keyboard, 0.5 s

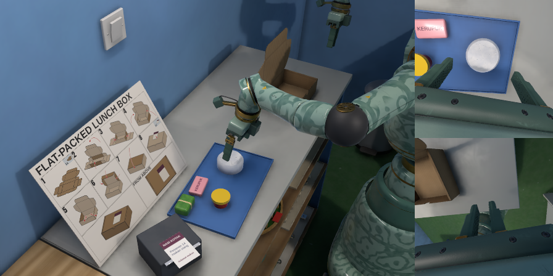R 463 830 1542, -12 97 -21, 51 24 83, 19. L 85 874 1012, -17 98 10, 53 1 85, 109. Base. Camera 971, 0 64 77, 100 0 0

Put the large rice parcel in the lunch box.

L> a14 f54 w4
